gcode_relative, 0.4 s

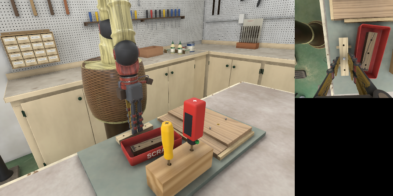R 416 -285 68, 1 -2 -100, 95 -30 2, 29. Base. Camera 821 -686 435, -58 71 -41, 79 61 -7

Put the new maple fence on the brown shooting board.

G91 G1 X-1.8 Y-1.5 Z3.9 A7.6 B-1.9 C-0.1 S52.5
